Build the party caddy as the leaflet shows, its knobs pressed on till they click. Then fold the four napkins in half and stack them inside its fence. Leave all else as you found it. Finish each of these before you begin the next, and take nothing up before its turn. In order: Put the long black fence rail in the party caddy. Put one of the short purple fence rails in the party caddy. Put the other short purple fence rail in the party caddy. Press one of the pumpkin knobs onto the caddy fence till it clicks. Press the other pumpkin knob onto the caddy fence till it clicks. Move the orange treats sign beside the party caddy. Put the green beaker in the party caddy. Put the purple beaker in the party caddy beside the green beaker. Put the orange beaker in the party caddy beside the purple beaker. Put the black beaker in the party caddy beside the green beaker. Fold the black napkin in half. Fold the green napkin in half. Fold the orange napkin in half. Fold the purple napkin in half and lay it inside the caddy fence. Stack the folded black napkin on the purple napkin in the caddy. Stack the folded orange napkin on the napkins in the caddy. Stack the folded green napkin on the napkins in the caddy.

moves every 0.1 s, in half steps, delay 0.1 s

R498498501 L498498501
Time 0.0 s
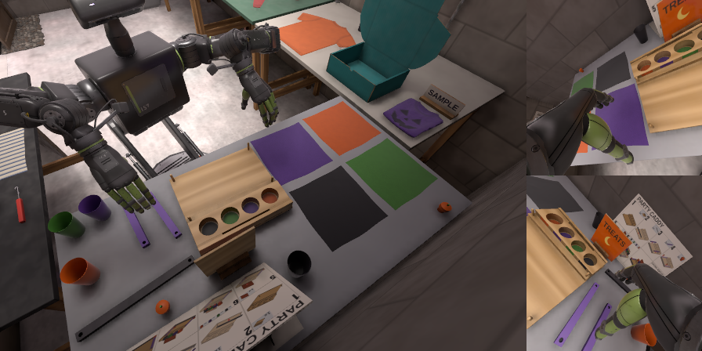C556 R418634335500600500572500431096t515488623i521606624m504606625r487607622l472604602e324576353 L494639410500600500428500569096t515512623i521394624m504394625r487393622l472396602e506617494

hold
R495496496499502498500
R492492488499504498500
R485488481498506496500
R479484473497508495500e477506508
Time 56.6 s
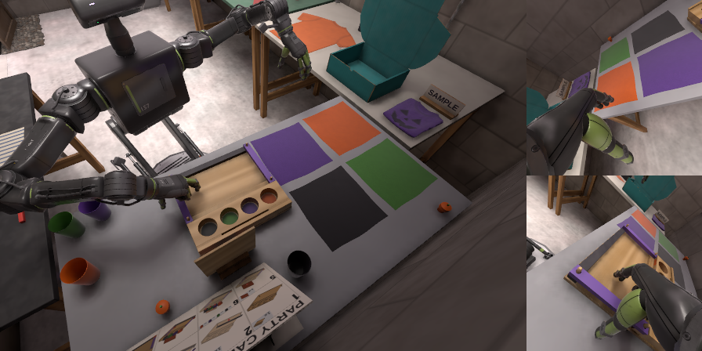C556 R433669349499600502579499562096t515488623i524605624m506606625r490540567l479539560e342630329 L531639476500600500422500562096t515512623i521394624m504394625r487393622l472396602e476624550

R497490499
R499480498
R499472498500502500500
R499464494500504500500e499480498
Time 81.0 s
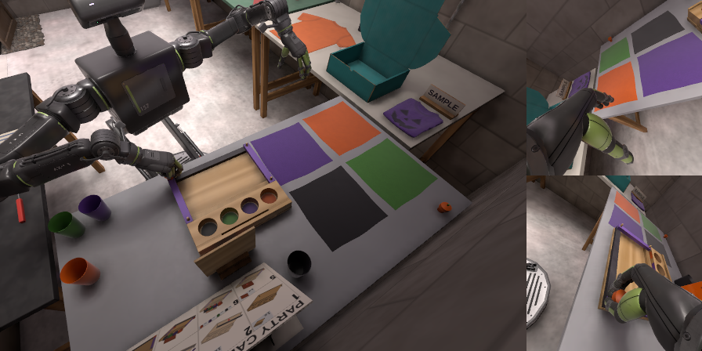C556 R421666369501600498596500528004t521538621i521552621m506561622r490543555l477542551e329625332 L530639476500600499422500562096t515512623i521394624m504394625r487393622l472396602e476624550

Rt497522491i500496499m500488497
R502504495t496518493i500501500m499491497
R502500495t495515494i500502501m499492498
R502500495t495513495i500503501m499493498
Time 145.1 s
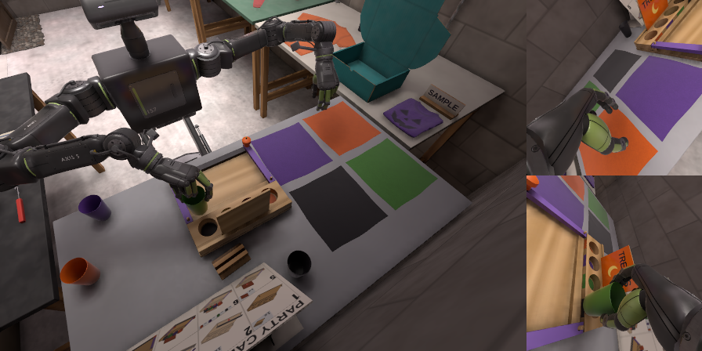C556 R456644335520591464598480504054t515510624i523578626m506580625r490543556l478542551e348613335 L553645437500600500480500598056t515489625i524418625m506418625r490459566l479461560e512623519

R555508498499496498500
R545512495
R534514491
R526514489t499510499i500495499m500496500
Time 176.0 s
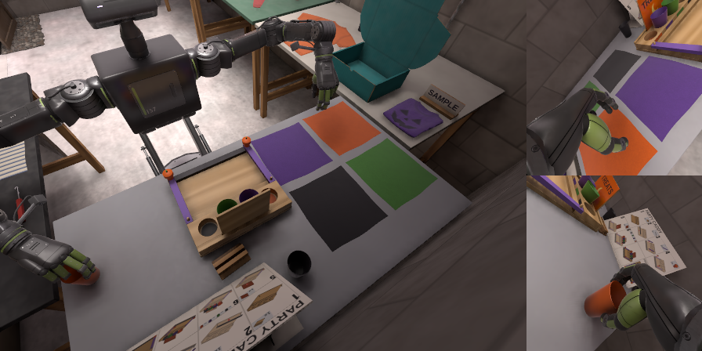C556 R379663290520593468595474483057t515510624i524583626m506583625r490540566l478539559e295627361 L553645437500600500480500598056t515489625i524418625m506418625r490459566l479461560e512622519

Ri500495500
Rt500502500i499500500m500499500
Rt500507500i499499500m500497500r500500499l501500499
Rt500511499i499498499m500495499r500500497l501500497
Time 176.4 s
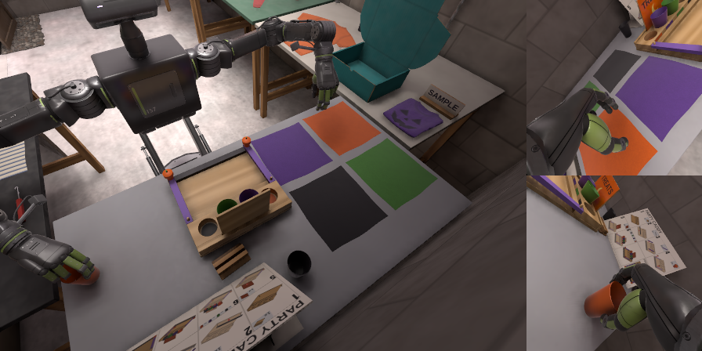C556 R379663290520593468595474483058t515509624i524580626m506584625r490540566l478539559e295627361 L553645437500600500480500598056t515489625i524418625m506418625r490459566l479461560e512622519

Ri500496499
Ri500494499m500495499r500500497
Rr500500497l501501497
hold
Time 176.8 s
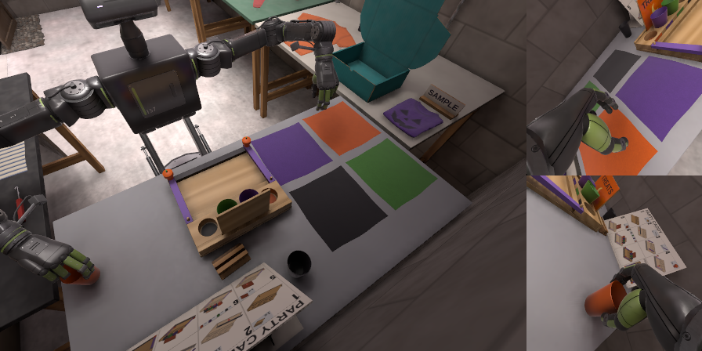C556 R379663290520593468595474483054t515512624i524580625m506583625r490540562l479539556e295627361 L553645437500600500480500598056t515489625i524418625m506418625r490459566l479461560e512622519

Rt501509500r500500497
Ri500496500r500501497l500500498
hold
R500498500
R500494500r500501498l500501498
R500486500
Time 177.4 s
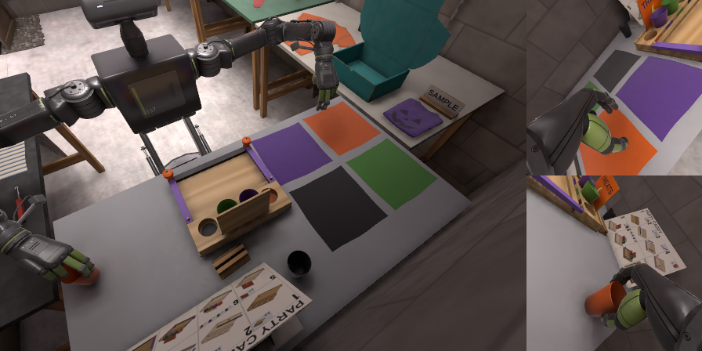C556 R379663290520593468595474483054t515511624i524580625m506582625r490541558l479540553e295627361 L553645437500600500480500598056t515489625i524418625m506418625r490459566l479461560e512622519

R500474500
R499462498r499501499l500501499
R501450497
R502444499
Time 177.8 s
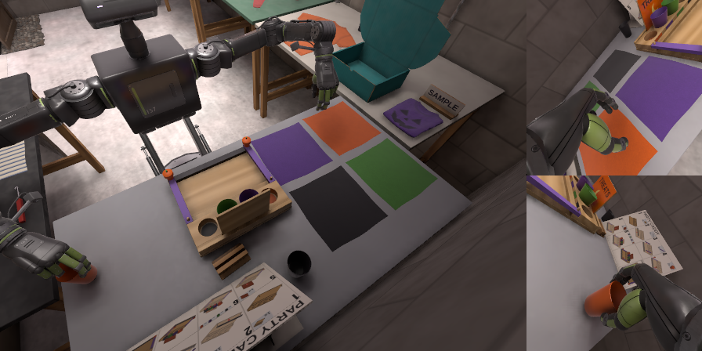C556 R379658290520593468595474484054t515511624i524580625m506582625r490542556l478541551e295626361 L553645437500600500480500598056t515489625i524418625m506418625r490459566l479461560e512622519

R505440502
R511440503
R522444509e513486486 Le499500498
R535450516e517486485
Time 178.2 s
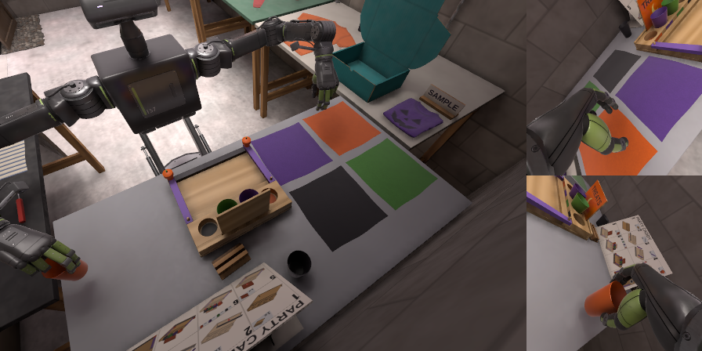C556 R380646291520593468595474484054t515511624i524580625m506582625r490542556l478542551e297625359 L553645437500600500480500598056t515489625i524418625m506418625r490459566l479461560e512622519

R550458523e521486480
R563468530
R573476536
R579484540
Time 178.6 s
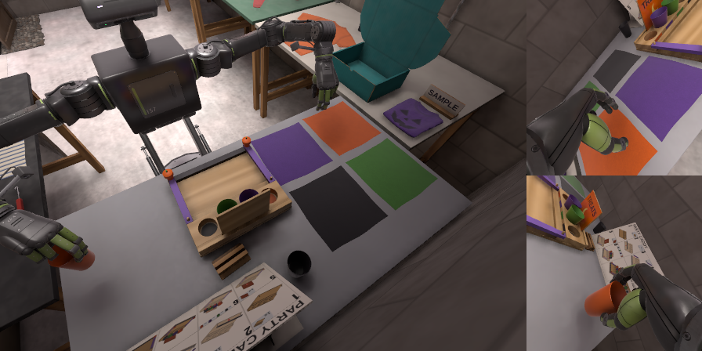C556 R390637296520593468595474484054t515511624i524580625m506582625r490542556l478542551e301622355 L553645437500600500480500598056t515489625i524418625m506418625r490459566l479461560e512623519

R580490542
R581496543
R579500544e542486472
R579500544e544480472
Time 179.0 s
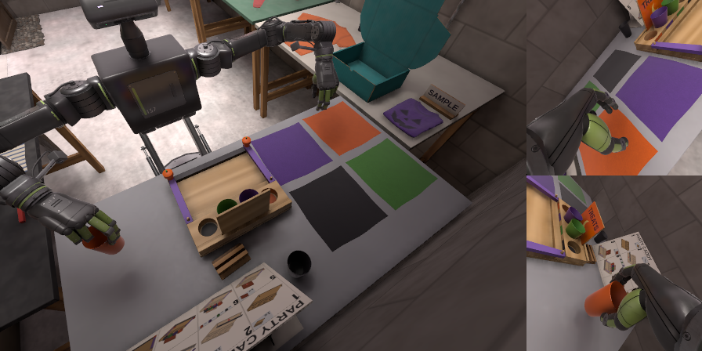C556 R408635305519593468595474483054t515511624i524580625m506582625r490542556l478542551e309620349 L553645437500600500480500598056t515489625i524418625m506418625r490459566l479461560e512623519

R578500545
R577500544501500497500
R577500544
R579500544
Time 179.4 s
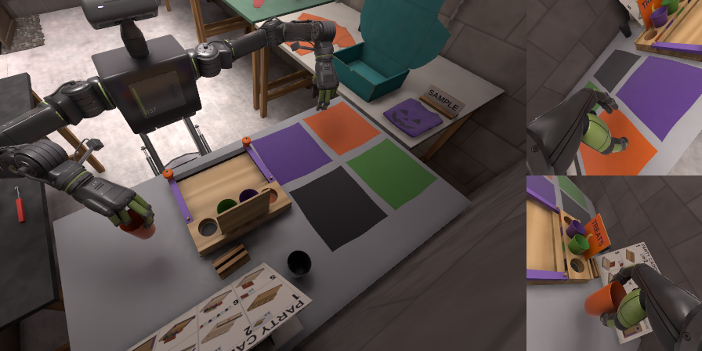C556 R425635314520593469595474483054t515511624i524580625m506582625r490542556l478542551e320617343 L553645437500600500480500598056t515489625i524418625m506418625r490459566l479461560e512623519

R579502544
R579502544
R578500545e577482483
R578500545e579478488
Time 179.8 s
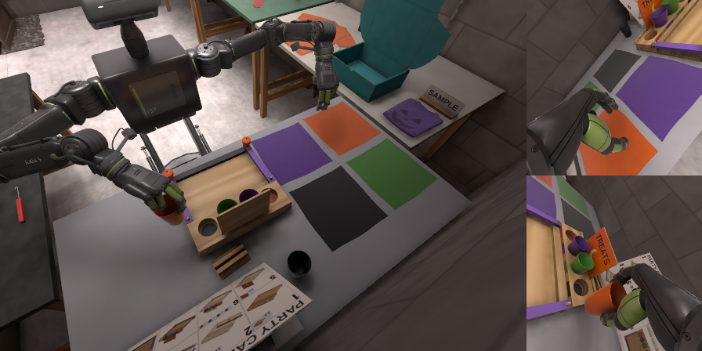C556 R442636324520593469595474483054t515511624i524580625m506582625r490542556l478542551e336614337 L553645437500600500480500598056t515489625i524418625m506418625r490459566l479461560e512623519

R577498544
R578500545
R578500545
R578500545
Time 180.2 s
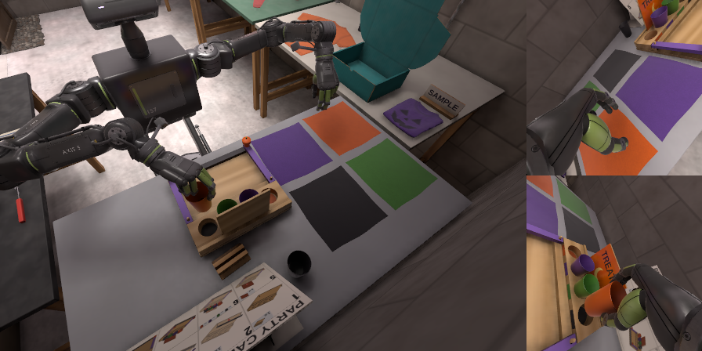C556 R459636334519593469595474483054t515511624i524580625m506582625r490542556l478542551e353611335 L553645437500600500480500598056t515489625i524418625m506418625r490459566l479461560e512623519

R577500544e587486511
R578500543e585486517
R577500544499498498500e585490521
R577502544e584492526
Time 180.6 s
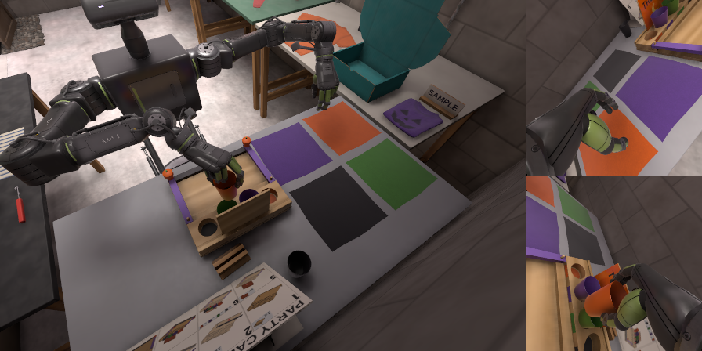C556 R477636344519593469595475483054t515511624i524580625m506582625r490542556l478542551e372608338 L553645437500600500480500598056t515489625i524418625m506418625r490459566l479461560e512623519

R573502541499500498500e581496530
R569504534e575502531
R558510521
R548518509
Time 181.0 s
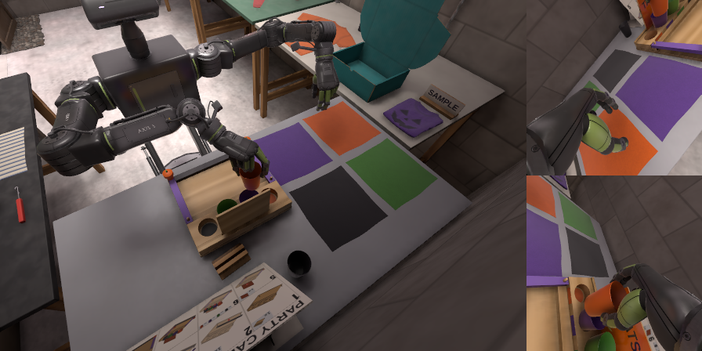C556 R494637352519593469595474483054t515511624i524580625m506582625r490542556l478542551e389607344 L553645437500600500480500598056t515489625i524418625m506418625r490459566l479461560e512623519

R537526497
R530530489
R521532489
R514532488
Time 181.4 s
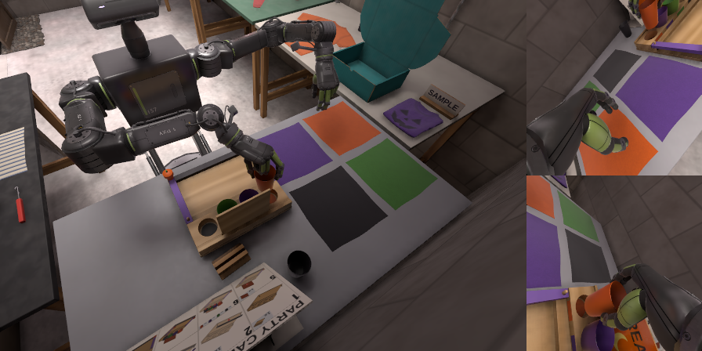C556 R503643352520593469595474483054t515511624i524580625m506582625r490542556l478542551e397611347 L553645437500600500480500598056t515489625i524418625m506418625r490459566l479461560e512623519

R507526492
R502522495
R500514496
R499506498
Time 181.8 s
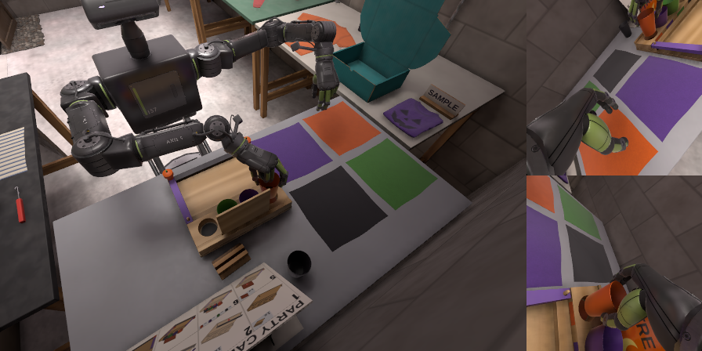C556 R506649350520593469595474483054t515511624i524580625m506582625r490542556l478542551e399615347 L553645437500600500480500598056t515489625i524418625m506418625r490459566l479461560e512623519

hold
R498498501
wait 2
Rt499509499m500496500r500501500
hold
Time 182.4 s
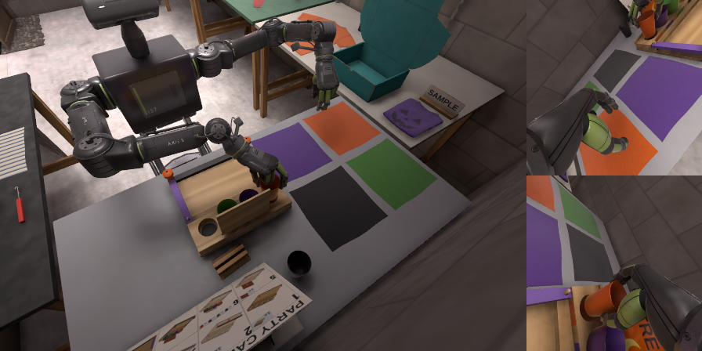C556 R506651350520593469595474483054t515511624i524580625m506582625r490542556l478542551e399616347 L553645437500600500480500598056t515489625i524418625m506418625r490459566l479461560e512623519

R496496500
R494496501
hold
hold
